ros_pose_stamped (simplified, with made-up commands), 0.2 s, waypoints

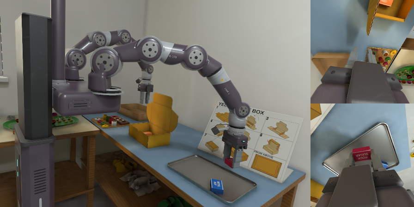R 483 -497 74, 1 -1 -100, -37 -93 0, 49. L 547 211 185, -2 1 -100, -99 12 2, 29. Base. Camera -280 -881 435, 64 75 -18, 77 -63 9
right_pose: {position: {x: 0.4834, y: -0.4973, z: 0.0737}, orientation: {x: 0.982, y: -0.191, z: 0.006, w: 0.002}}
right_gripper: {position: 0.0485}
left_pose: {position: {x: 0.5469, y: 0.2110, z: 0.1849}, orientation: {x: 0.665, y: -0.747, z: -0.009, w: 0.005}}
left_gripper: {position: 0.0288}
base: {forward: 0.0000, left: 0.0000, turn_left: 0.000}

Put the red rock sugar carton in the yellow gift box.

right_pose: {position: {x: 0.4761, y: -0.4519, z: 0.0924}, orientation: {x: 0.984, y: -0.178, z: 0.003, w: -0.002}}
right_gripper: {position: 0.0473}
left_pose: {position: {x: 0.5470, y: 0.2113, z: 0.1848}, orientation: {x: 0.665, y: -0.747, z: -0.008, w: 0.005}}
base: {forward: -0.0001, left: 0.0000, turn_left: 0.000}
